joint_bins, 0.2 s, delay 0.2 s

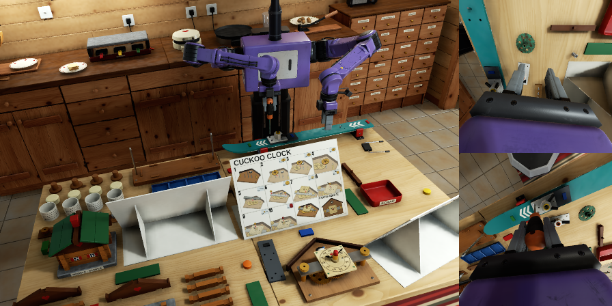R joints 122 38 72 120 86 96 -130, 369 -82 231, -3 2 -100, 6 100 2, 33. L joints 118 31 62 90 -37 -95 -12, 526 139 210, -1 0 -100, 100 0 -1, 42. Torso joints 740. Base. Camera 1932 -328 1078, -82 2 -57, 7 100 -6

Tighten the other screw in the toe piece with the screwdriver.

127 130 129 130 125 127 218 1 128 128 128 127 128 128 128 115 128 128 128 128
